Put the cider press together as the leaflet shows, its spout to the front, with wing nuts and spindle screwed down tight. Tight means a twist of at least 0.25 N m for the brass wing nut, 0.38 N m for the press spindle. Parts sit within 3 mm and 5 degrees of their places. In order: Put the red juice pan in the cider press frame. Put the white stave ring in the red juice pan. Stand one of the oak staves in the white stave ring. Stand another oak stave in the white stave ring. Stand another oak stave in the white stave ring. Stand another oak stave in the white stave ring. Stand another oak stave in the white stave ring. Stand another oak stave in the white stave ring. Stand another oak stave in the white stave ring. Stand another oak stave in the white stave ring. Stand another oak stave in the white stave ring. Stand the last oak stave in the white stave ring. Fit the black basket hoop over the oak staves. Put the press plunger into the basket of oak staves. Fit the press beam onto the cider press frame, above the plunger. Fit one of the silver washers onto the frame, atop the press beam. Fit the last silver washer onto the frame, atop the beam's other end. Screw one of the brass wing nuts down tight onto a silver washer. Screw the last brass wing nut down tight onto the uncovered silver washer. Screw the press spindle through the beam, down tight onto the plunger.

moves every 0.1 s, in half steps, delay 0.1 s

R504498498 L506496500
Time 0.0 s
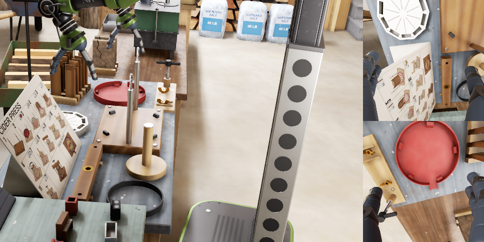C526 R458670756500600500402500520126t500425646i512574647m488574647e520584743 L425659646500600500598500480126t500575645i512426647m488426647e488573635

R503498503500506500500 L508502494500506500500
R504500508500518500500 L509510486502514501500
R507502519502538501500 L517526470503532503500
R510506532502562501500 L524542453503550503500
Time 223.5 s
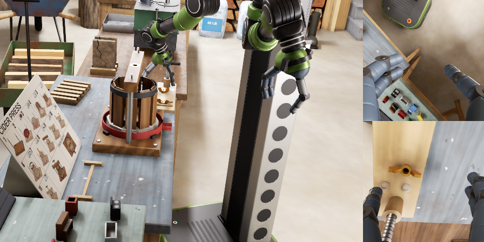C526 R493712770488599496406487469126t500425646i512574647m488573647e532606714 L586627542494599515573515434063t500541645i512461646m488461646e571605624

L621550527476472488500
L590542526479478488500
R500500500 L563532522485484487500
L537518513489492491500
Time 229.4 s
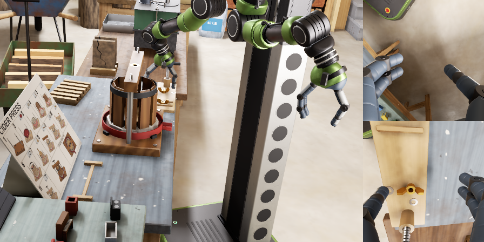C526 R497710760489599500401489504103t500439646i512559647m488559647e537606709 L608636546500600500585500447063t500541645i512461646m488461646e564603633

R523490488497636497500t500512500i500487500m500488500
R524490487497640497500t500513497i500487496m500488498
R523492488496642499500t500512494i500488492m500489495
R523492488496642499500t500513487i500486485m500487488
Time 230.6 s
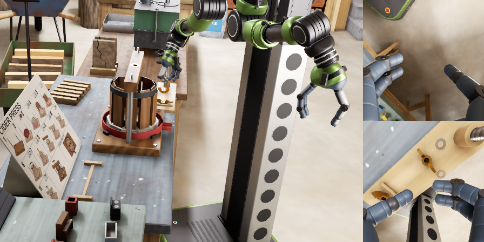C526 R507707759504600503572495569025t500478630i512520631m488522631e537605698 L608636546500600500585500447063t500541645i512461646m488461646e564603633

R522502521499640504500t500506497i500495498m500495498
R520504522500640506500t500502499i500498499m500499499
R519510521502638504500t500504498i500497499m500497499
R519518521503632505500t500498502i500502501m500500501
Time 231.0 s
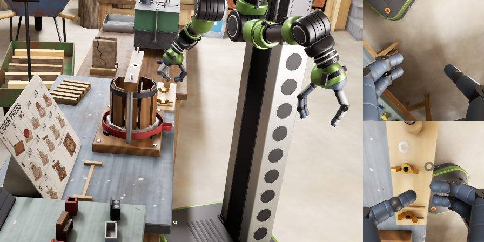C526 R510707763502600499600498496017t500482628i512516630m488518629e537604691 L608636546500600500585500447063t500541645i512461646m488461646e564603633

R517534520503614503500
R514548517503592503500i500502501
R508552515503560500500
R505548510503534500500
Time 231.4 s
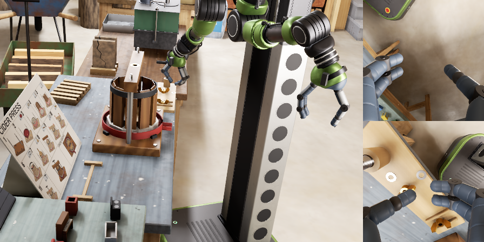C526 R512713766500600499578500437020t500481630i512518630m488518630e538603690 L608636546500600500585500447063t500541645i512461646m488461646e564603633

R502534504
hold
hold
hold
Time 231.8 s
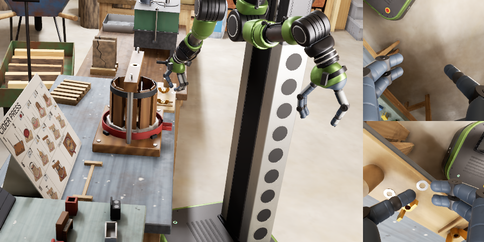C526 R513718767500600500571500430020t500481630i512518630m488518630e538604693 L608636546500600500585500447063t500541645i512461646m488461646e564603633

R501500498500500500500
hold
R500502500
R500506503
R500510503
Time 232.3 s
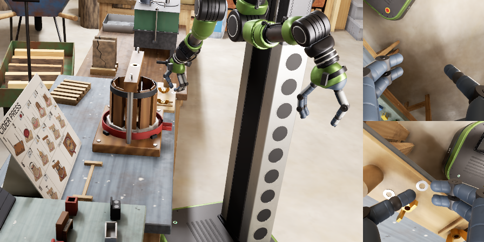C526 R513719767500600500571500430020t500481630i512518630m488518630e538604693 L608636546500600500585500447063t500541645i512461646m488461646e564603633

R502514501
R500516500
R500518500
R499516502
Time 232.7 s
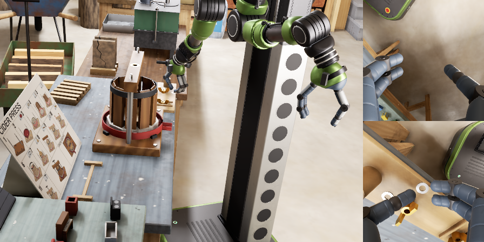C526 R513721767500600500571500430020t500481630i512518630m488518630e537604694 L608636546500600500585500447063t500541645i512461646m488461646e564603633

R499512502
R500508500
hold
hold
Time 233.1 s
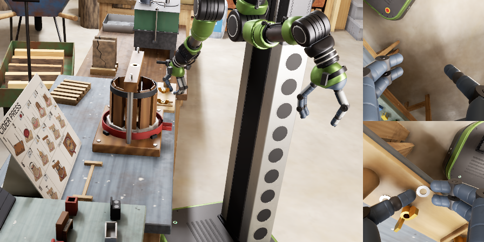C526 R513723767500600500571500430020t500481629i512518630m488518630e537605696 L608636546500600500585500447063t500541645i512461646m488461646e564603633

hold
Rt500504500i500496500m500496500
Rt500505500i500495500m500495500
hold
Rt500504500i500495500m500495500
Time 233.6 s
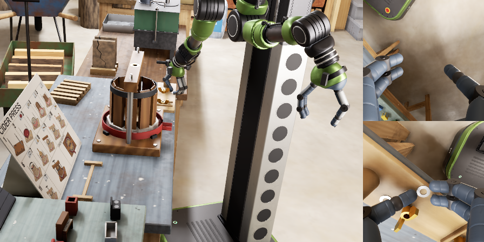C526 R512723767500600500571500430012t500485629i512514630m488515630e537605696 L608636546500600500585500447063t500541645i512461646m488461646e564603633

Rt500504500i500495500m500495500
Rt500504501i500495500m500495500
Rt500504501i500495500m500495500
Rt500501499i500499499m500499499
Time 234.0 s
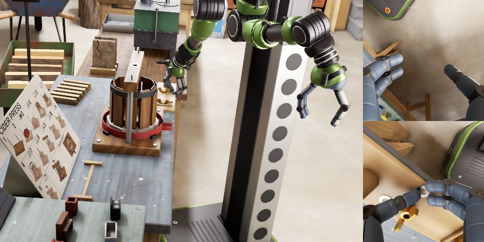C526 R513723767500600500571500430006t500488629i512511631m488511631e537605696 L608636546500600500585500447063t500541645i512461646m488461646e564603633

Rt500502497i500497497m500497497
hold
Rt500503498i500498498m500498498
R500492500t500503499i500498499m500498499
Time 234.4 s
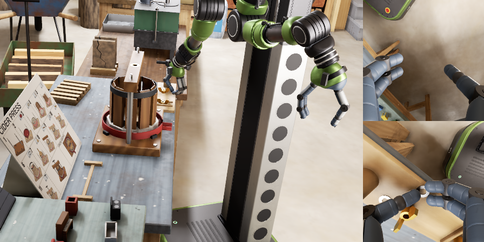C526 R513723767500600500571500430006t500487628i512510630m488511630e537605696 L608636546500600500585500447063t500541645i512461646m488461646e564603633

R500482500
R500474500500498500500
R497466497500494500500
R487452494500482500500
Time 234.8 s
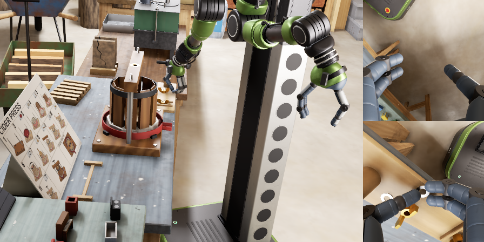C526 R512720767500600500572500430006t500487629i512510630m488511630e538604694 L608636546500600500585500447063t500541645i512461646m488461646e564603633

R475440489500468500500
R455440483500444500500
R437446478499424502500
R423456477497408503500
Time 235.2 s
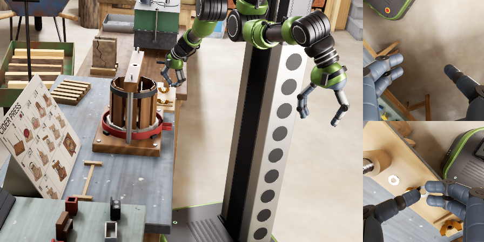C526 R509712765500600500582500442006t500487629i512510630m488511630e539603690 L608636546500600500585500447063t500541645i512461646m488461646e564603633

R414464475496400505500
R407468471495398503500
R403470463493398502500
R402466451494400500500
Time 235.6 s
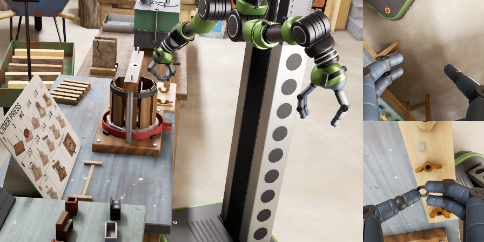C526 R496706761500600499600500492006t500487629i512510630m488511630e542604693 L608636546500600500585500447063t500541645i512461646m488461646e564603633

R403460439494404500500
R404454424497406500500
R407446411499410502500
R416440398499414502500
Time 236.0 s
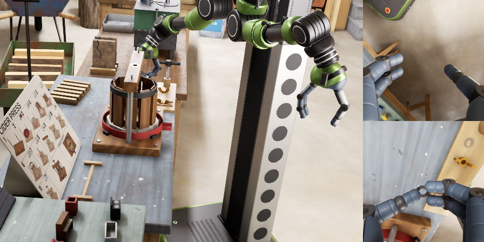C526 R478699750502600498586499552006t500487629i512510630m488511630e543605703 L608636546500600500585500447063t500541645i512461646m488461646e564603633

R424434389499420502500
R432430379499424502500
R442426373499428502500
R453422369497434503500
